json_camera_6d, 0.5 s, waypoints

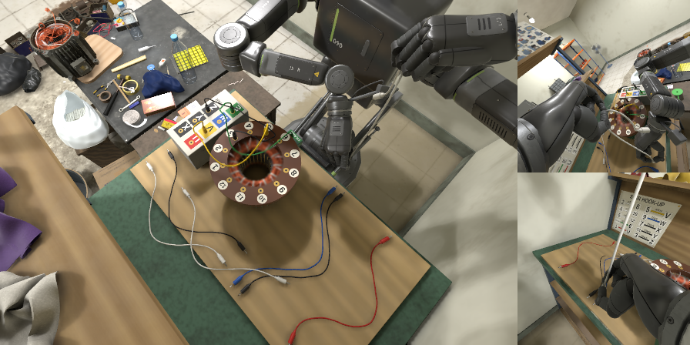R 247 -25 723, 39 62 68, -39 78 -49, 1, tips 18 34 107, 19 56 109, 6 43 66, -9 40 58, -21 39 53. L 234 -167 435, -32 27 91, 92 30 23, 0, tips 19 -40 107, 20 -51 108, 6 -45 63, -10 -43 56, -22 -42 51. Base. Camera 832, -2 -37 -93
{"right": {"position": [0.247, -0.025, 0.723], "rotation": [0.835, 0.082, -0.544, -0.393, 0.781, -0.485], "gripper": 0.001, "thumb": [0.018, 0.034, 0.107], "index": [0.019, 0.056, 0.109], "middle": [0.006, 0.043, 0.066], "ring": [-0.009, 0.040, 0.058], "little": [-0.021, 0.039, 0.053]}, "left": {"position": [0.234, -0.167, 0.435], "rotation": [0.209, -0.914, 0.348, 0.925, 0.301, 0.234], "gripper": 0.000, "thumb": [0.019, -0.040, 0.107], "index": [0.020, -0.051, 0.108], "middle": [0.006, -0.045, 0.063], "ring": [-0.010, -0.043, 0.056], "little": [-0.022, -0.042, 0.051]}, "base": [0.000, 0.000, 0.000]}

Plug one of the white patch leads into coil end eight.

{"right": {"position": [0.214, -0.053, 0.639], "rotation": [0.835, 0.082, -0.544, -0.393, 0.780, -0.486], "gripper": 0.000, "thumb": [0.020, 0.052, 0.096], "index": [0.022, 0.040, 0.097], "middle": [0.006, 0.044, 0.063], "ring": [-0.010, 0.041, 0.057], "little": [-0.020, 0.039, 0.052]}, "left": {"position": [0.210, -0.120, 0.447], "rotation": [-0.065, -0.971, 0.230, 0.946, 0.014, 0.324], "gripper": 0.001, "thumb": [0.020, -0.057, 0.095], "index": [0.022, -0.035, 0.096], "middle": [0.006, -0.045, 0.063], "ring": [-0.010, -0.043, 0.056], "little": [-0.022, -0.042, 0.051]}, "base": [0.000, 0.000, -0.001]}
